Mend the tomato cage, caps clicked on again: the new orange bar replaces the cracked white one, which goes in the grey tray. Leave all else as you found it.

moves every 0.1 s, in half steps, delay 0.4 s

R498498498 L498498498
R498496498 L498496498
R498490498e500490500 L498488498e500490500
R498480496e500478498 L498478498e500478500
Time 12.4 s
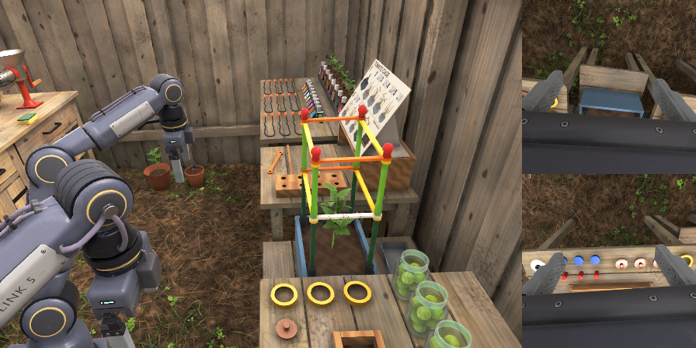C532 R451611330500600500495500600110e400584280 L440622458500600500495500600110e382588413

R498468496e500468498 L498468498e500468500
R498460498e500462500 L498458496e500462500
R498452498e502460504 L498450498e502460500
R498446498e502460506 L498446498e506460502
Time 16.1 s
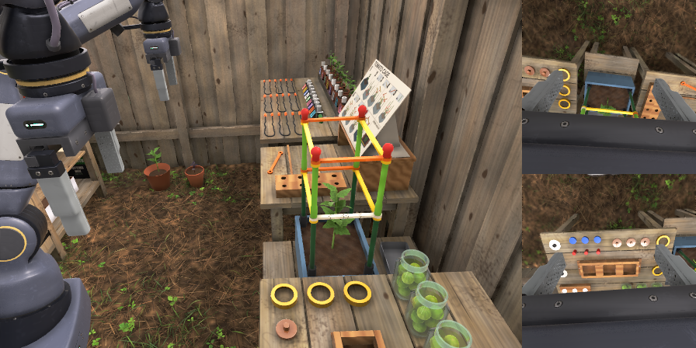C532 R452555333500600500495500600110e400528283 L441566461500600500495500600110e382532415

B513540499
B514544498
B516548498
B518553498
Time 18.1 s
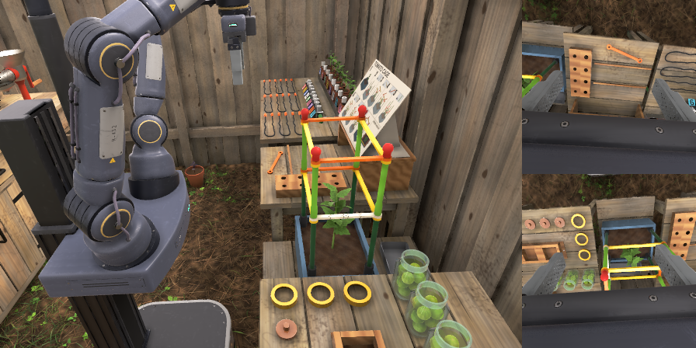C532 R488555451500600500498500600110e433528400 L480566580500600500498500600110e419532532

B519558498
B518553498
B517550498
B515547498
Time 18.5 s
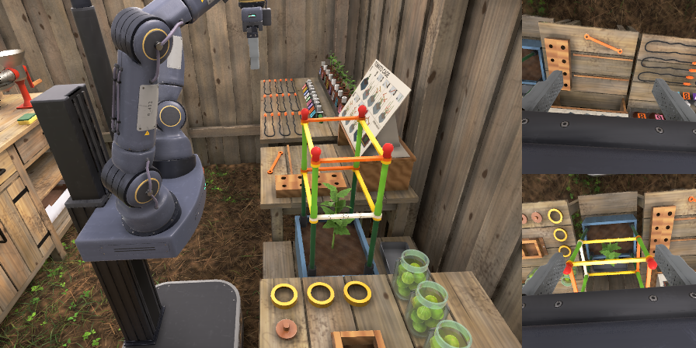C532 R497555479500600500499500600110e442528428 L490566608500600500499500600110e428532561

B514543498
B512538499
B511535499
B510530499
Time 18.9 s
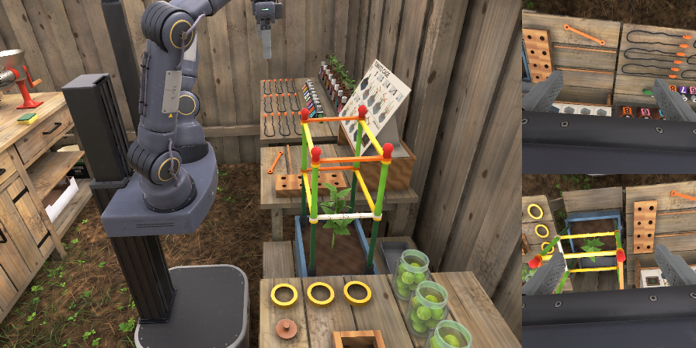C532 R504555502500600500500500600110e449528452 L498566630500600500500500600110e437532585

B508524499
B506519500
B504514500
B503508500
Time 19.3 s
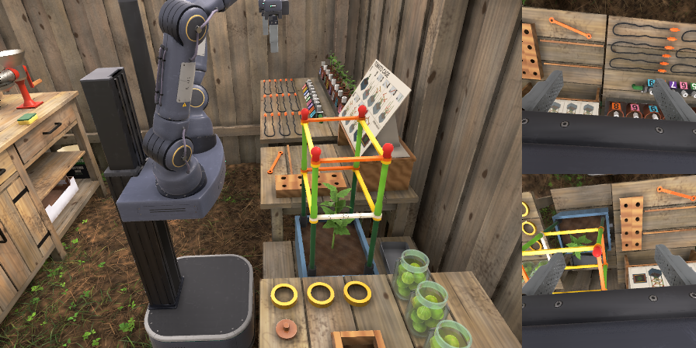C532 R509555518500600500500500600110e455528469 L504566647500600500500500600110e443532602

B501503499
hold
hold
hold
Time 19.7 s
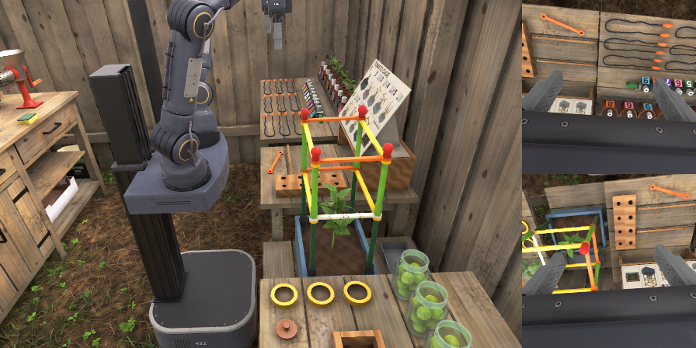C532 R512555526500600500500500600110e457528478 L507566654500600500500500600110e445532611

hold
hold
hold
R500500492500500500460 L499500484500500500460
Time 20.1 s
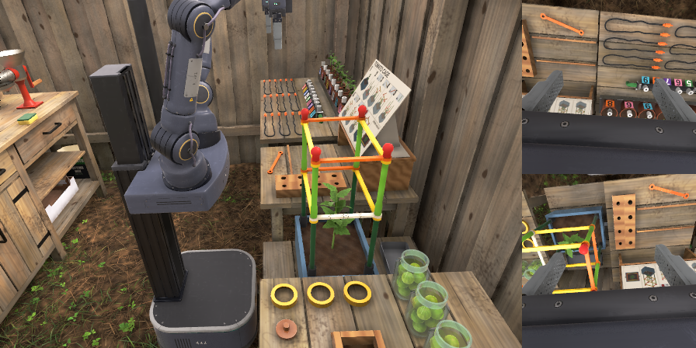C532 R512555526500600500500500600110e458528479 L507566654500600500500500600110e446532612

R501504484500500500460 L504502466500500500460
R504508472500500500460 L509504439500500500460
R506512462 L513508415500500500460
R509516449 L516510403500500500460
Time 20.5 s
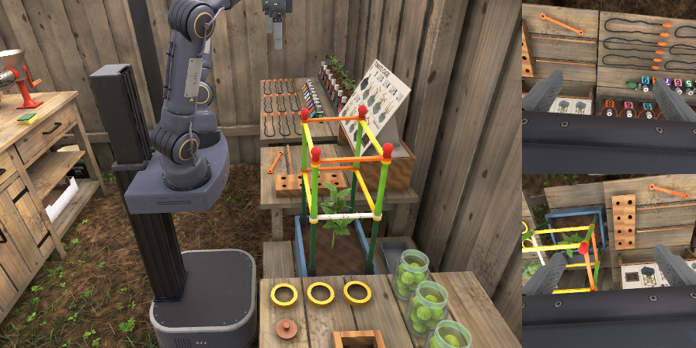C532 R512555526500600500500500600110e458528479 L507566654500600500500500600110e446532612

R515520441500500500460 L516512397500500500465
R516522437500500500464 L516512397
R514522437 L518512399
R514520437 L518512397
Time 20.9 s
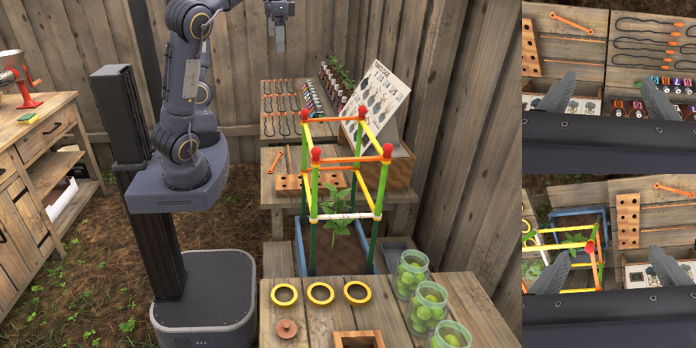C532 R514557520500600500500500600088e457527476 L510568640500600500500500600073e442530609

R514520437 L516512397
R514522435 L516512395
R514522437 L518512397
R516522435 L518514397
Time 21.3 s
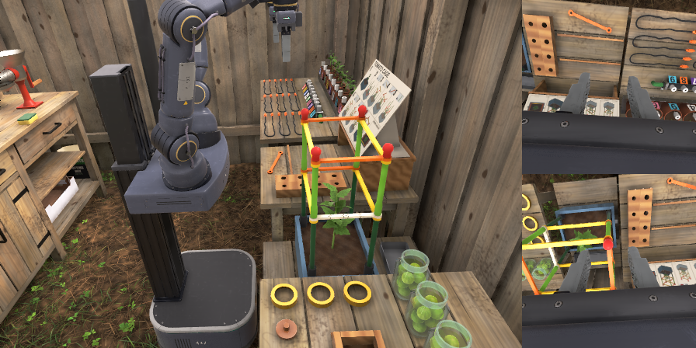C532 R518562506500600500500500600045e454527468 L514571618499600500500500600045e439529608

R516522437 L518514397
R515520439 L516512401
R514522437 L518512397500500498500
R514522437 L518512399
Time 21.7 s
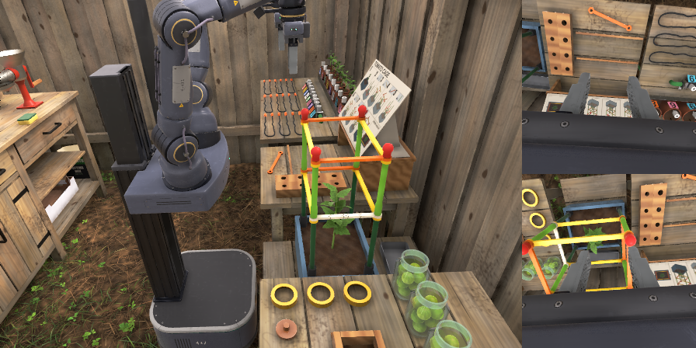C532 R521567493500600500500500600045e452527463 L519574595499600500500500600045e442529607

R515522439 L516512399
R515520439 L516512399
R515520439 L518512401
R515520439 L518512401
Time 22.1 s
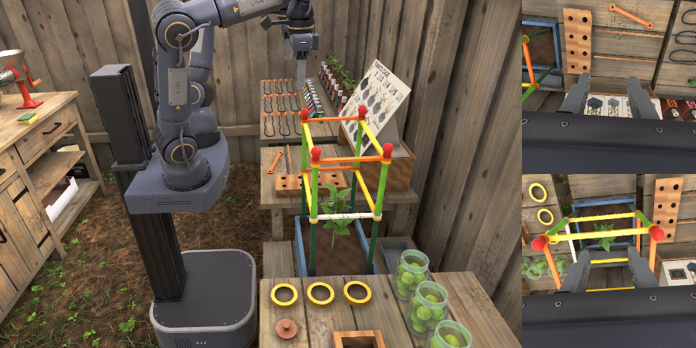C532 R525572479500600500500500600045e451528459 L523577573500600501500499600045e450530604

R515522439 L516514401
R515522441 L516514403
R515522439 L518514399
R515520441 L518512401
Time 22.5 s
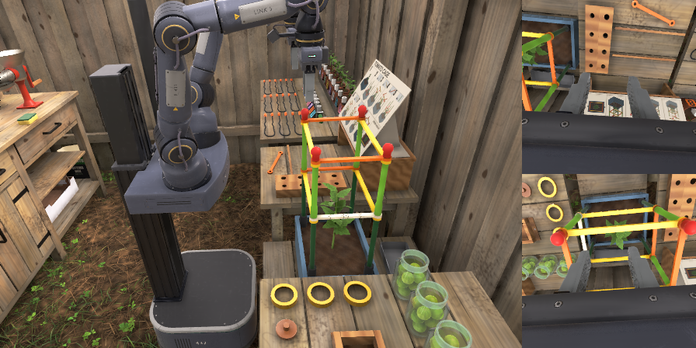C532 R529577465499600500500500600045e452529457 L528580551500600501500499600045e462531596

R515520441 L516512401
R513518449 L515512405
R510514461 L513512413
R505508476 L510508435
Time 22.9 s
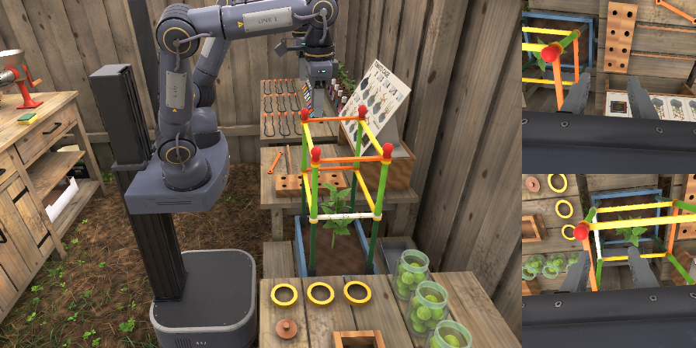C532 R533582452500600500500500600045e455530455 L532583529500600501500499600045e474534583

R501504486 L506504462
R500500496 L501502486
L500500498
hold
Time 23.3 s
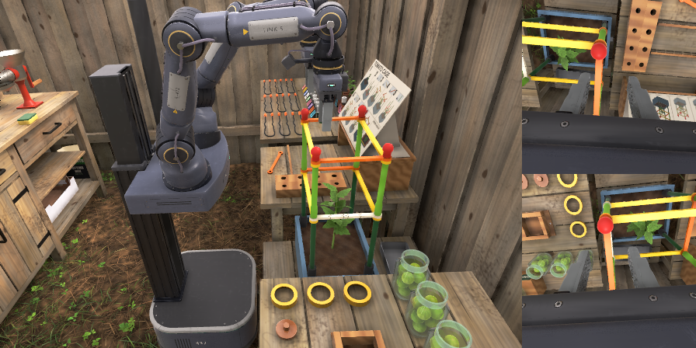C532 R536586441500600500500500600045e459531454 L536586508500600501500499600045e482541566

hold
hold
hold
R496496504 L496498504
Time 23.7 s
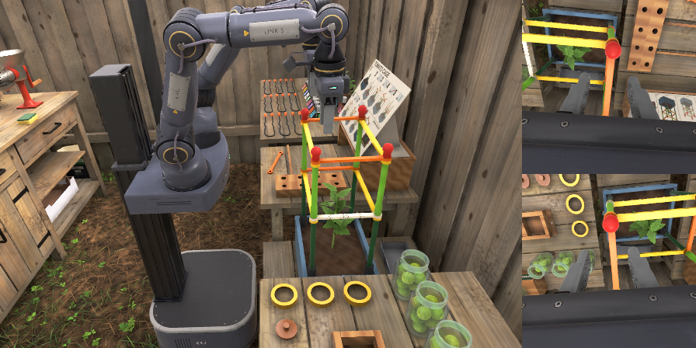C532 R537587440500600500500500600045e459532454 L537587505500600500500500600045e484543561

R494496504 L494498506
hold
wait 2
R502508504 L502508504
R506524506 L506524504
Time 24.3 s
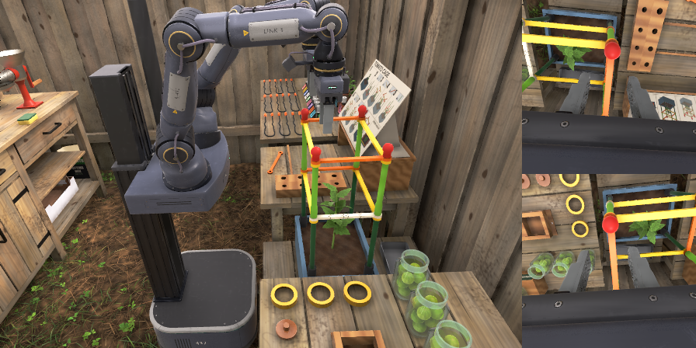C532 R536587440500600500500500600045e459532454 L536587505500600500500500600045e484543561

R512546507502498498500 L512546507e517512513
R516562507 L516562507
R510562503500500500500 L510562505
R502556502 L502558502
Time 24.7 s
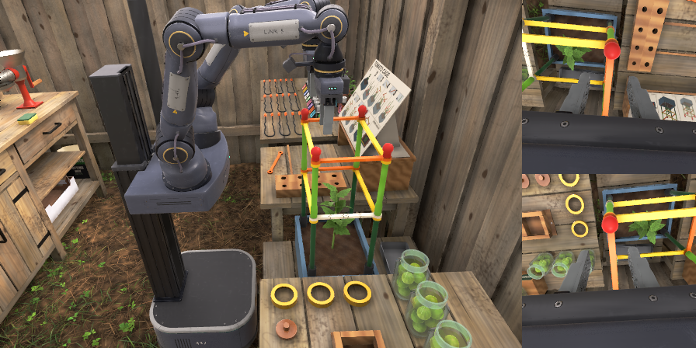C532 R537588440500600500500500600045e459532454 L537588505500600500500500600045e484543562

R498554502 L498554502
R498552502 L498552502
R498540502 L498542504
R498528502 L498530504
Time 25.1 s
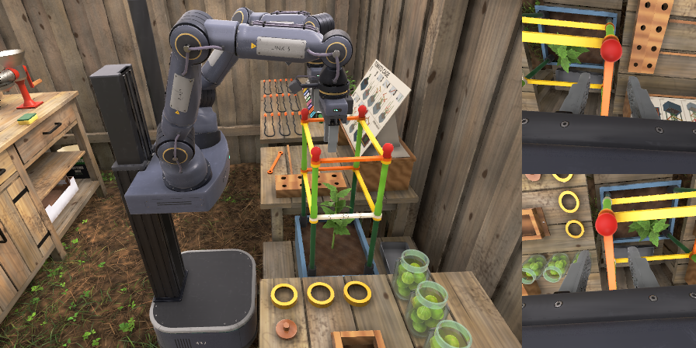C532 R540601441500600501499499600045e462533453 L540601506500600501500499600045e487545564

R496514502 L496514502
hold
hold
R498498502500500500460 L498496502498500500460
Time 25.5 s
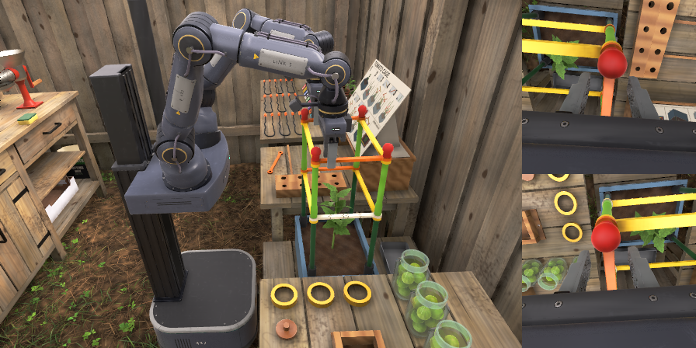C532 R540612441500600501500499600045e464534453 L540612506500600501500499600045e489546565

R498498502500500500460 L498498502498500500460
R498498504500500500460 L498498502500500500460
hold
L498498502500500500469
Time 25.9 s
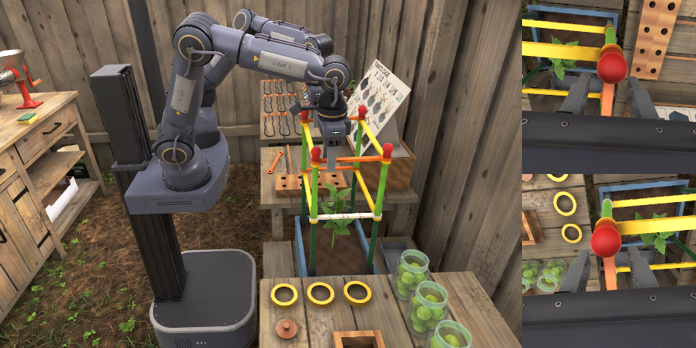C532 R540613441500600501500499600045e465534453 L540613506500600500500500600045e489546565

R496498502500500500466
hold
hold
hold
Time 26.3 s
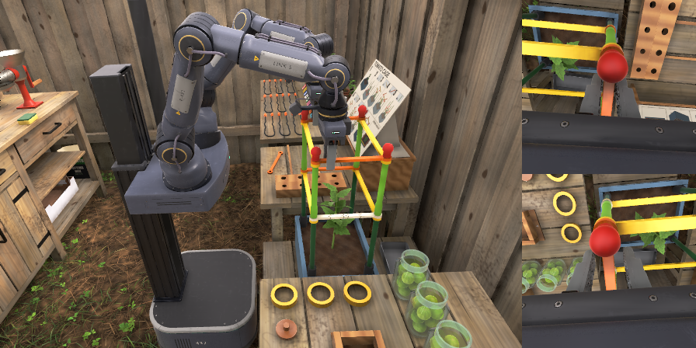C532 R540613441500600501500499600027e465534453 L540613506500600500500500600012e489547566

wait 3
R498484502 L498486502
R498470502 L498472502
R500458502 L496458502
R498448502 L496448502
R498438504 L498440504
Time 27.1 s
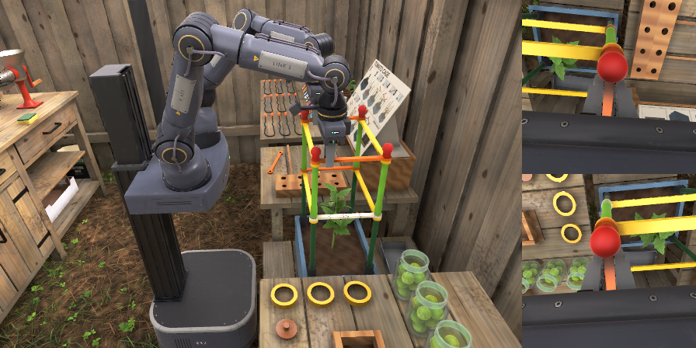C532 R540613441500600501500499600012e465534453 L540613506500600500500500600012e489547566

R499438512 L499440512
R499458546 L499458546
R499478584 L499478584
R498492606 L500492606
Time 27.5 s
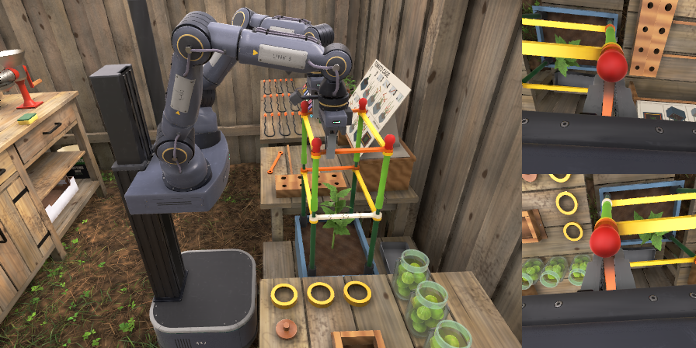C532 R540605441500600501500499600012e463533453 L540605506500600500500500600012e488545565

R500498610 L500498610
R500502608 L500500606
R500502608 L498502608e472486570
R500500608 L498502610
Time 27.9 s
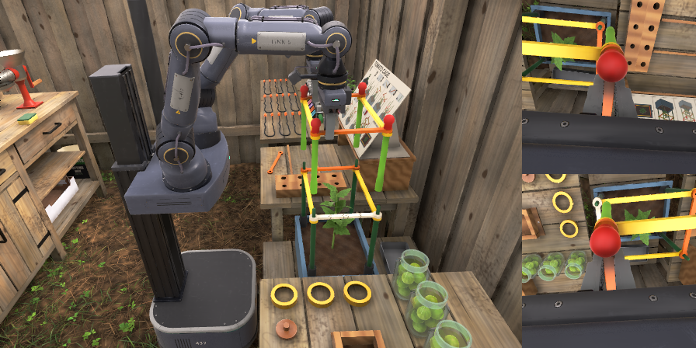C532 R540596450500600501500499600012e462532456 L540596515500600500500500600012e484542571

R500500612 L500500612
R498500610 L500500610
R498502606e521504549 L500500606
R500502606 L500500606
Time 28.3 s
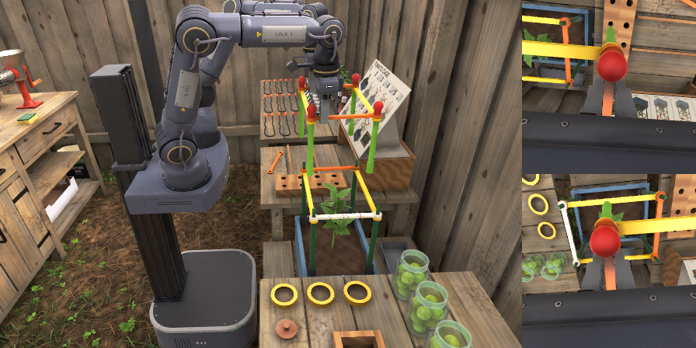C532 R540596474500600500500500600012e463531461 L540596539500600500500500600012e478537587

R500504608 L498504608
R500510606 L498510606
R500518604 L500518604
R500532600 L500532600
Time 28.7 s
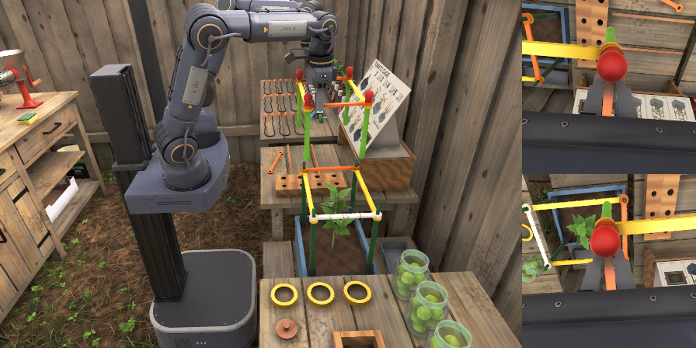C532 R541597498500600500500500600012e467532470 L541597563500600500500500600012e471535598

R499544596 L499544596
R499556590 L501556590
R501562582 L501562582
R501570580 L499568580
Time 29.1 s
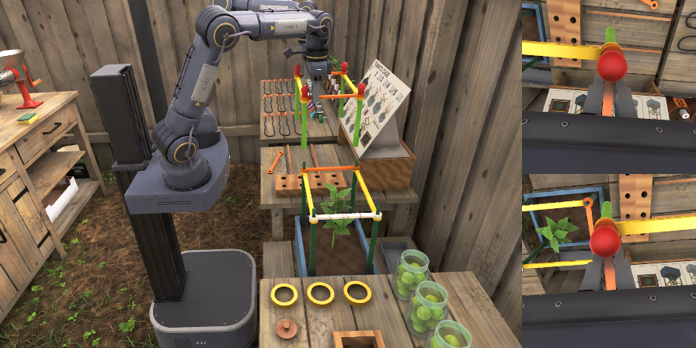C532 R541600522500600500500500600012e473534483 L541600587500600499500501600012e465535606

R500570578 L498568578
R498568576 L500568576
R498572574 L500570576
R500576562 L500574562
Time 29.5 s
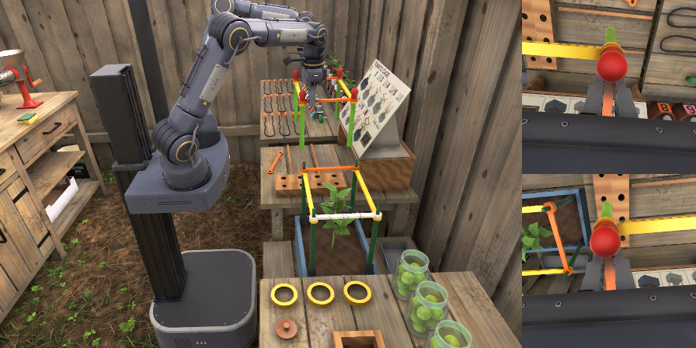C532 R541612542499600500500500600012e479540495 L541612607499600499500501600012e465537611

R499582548 L499582548e526532531
R499584526 L497584526e528534526
R499586510 L497586510
R498576500500500498500 L498574500
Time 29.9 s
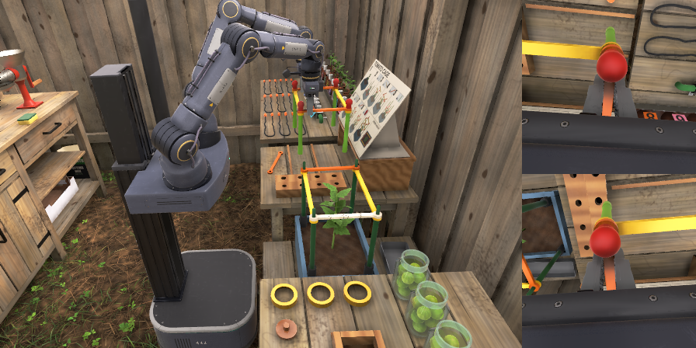C532 R542628560500600500500500600012e485550508 L542628625499600499500501600012e469542616

R498564496 L498562498
R498548498 L498546498
R498532498 L498532498
R498522498 L498522498
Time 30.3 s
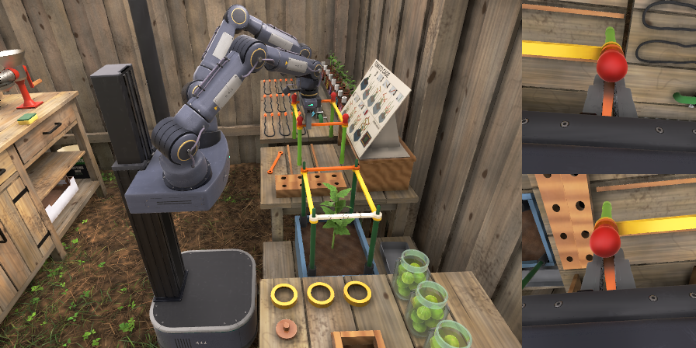C532 R542647567500600500500500600012e489559516 L542647632499600500500500600012e475549621

R498516496 L498518498
R498508498
hold
L498504498
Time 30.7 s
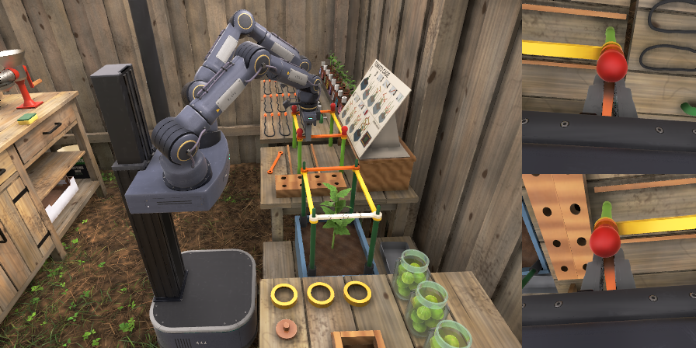C532 R542659567500600500499500600012e491564518 L542659632500600500500500600012e479553623

hold
R498504496500500500528 L498506498500500500528
hold
hold
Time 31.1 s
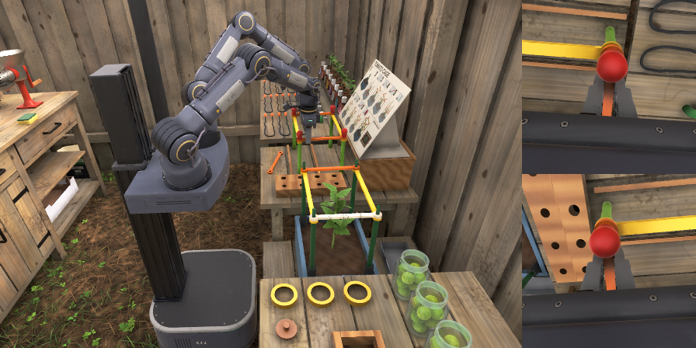C532 R542661567500600500500500600012e492565519 L542660632500600500500500600012e480554623

hold
hold
L498498496
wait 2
R498496500 L498496498
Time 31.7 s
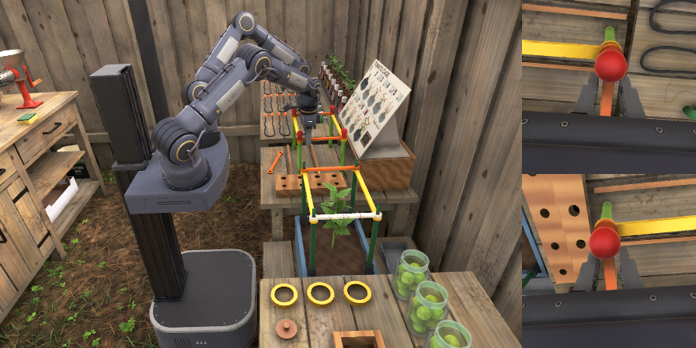C532 R542662567500600500499500600030e492565519 L542662632500600500500500600032e480555623

R498484500 L498486498
R498464498 L498470498
R498434498 L498444498
R498412494 L498422498
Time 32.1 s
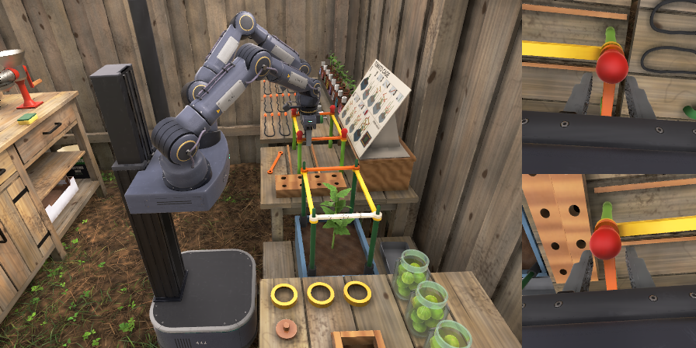C532 R542661567500600500500500600040e492565519 L542661632500600500500500600040e480555623

R497404478500500498500 L494408496
R495416456 L485408491
R496446426500500496500 L461424478
R496480402500500494500 L434448466
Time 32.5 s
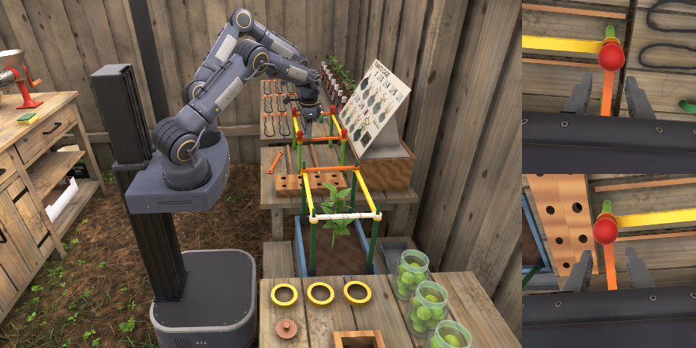C532 R542651567500600500500500600040e490561517 L542653632500600500500500600040e477552622

R496494390500500494500 L417468457
R496498390500500494500 L415480453
R496500388500500494500 L411484453
R494498390500500494500 L411486455
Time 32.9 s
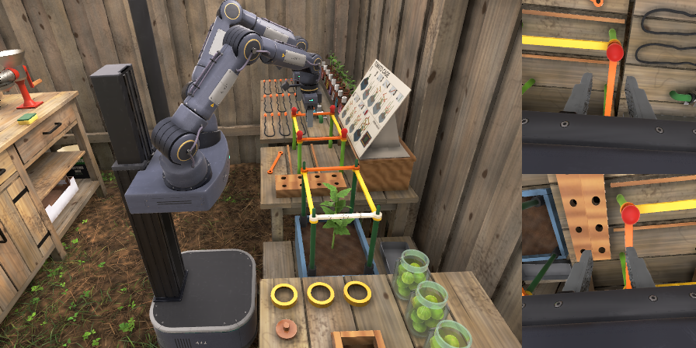C532 R542637555503600500500500600040e485550508 L536636629500600500500500600040e468543619

R496498390500500492500 L415486457
R496498392500500492500 L426486460
R496498392500500494500 L446490471
R496498390500500494500 L465494482
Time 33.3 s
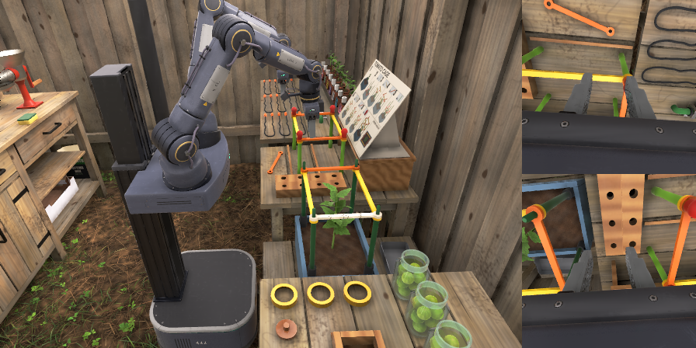C532 R541636531507600501499499600040e481541493 L517631619500600500500500600040e452534614

R496500390500500494500 L483496491
R496500392500500494500
R496498390500502494500
R494498392500502494500
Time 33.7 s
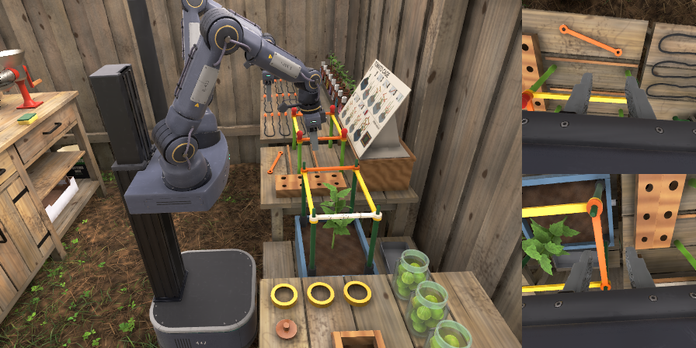C532 R540636507513599501499499600040e475535479 L503629612500600500500500600040e437530609

R496498390500500492500
R496498392500500494500
R496498390500500494500
R496500394500500492500
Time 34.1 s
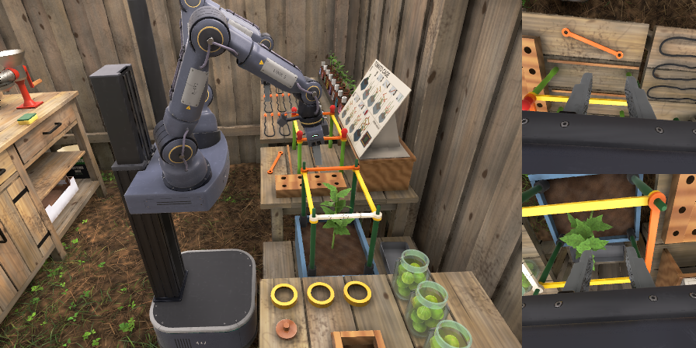C532 R540636484517598501500499600040e469533467 L502629611500600500500500600040e435529608

R494506396500500494500
R497516404498500494500
R500548430
R502576466500500498500
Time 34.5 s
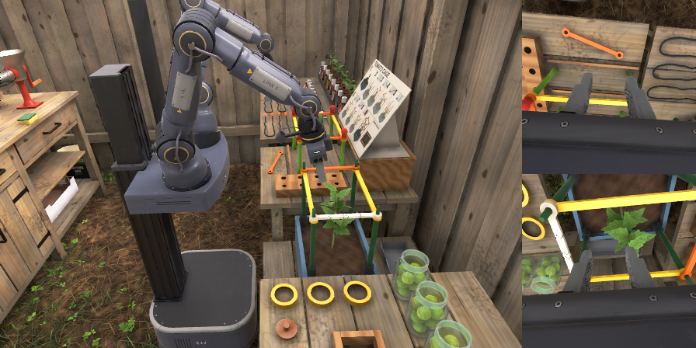C532 R539636460522597501499499600040e464533456 L502629611500600500500500600040e435529608

R501574490
R498556498 L498500500
R496542500
R498530500
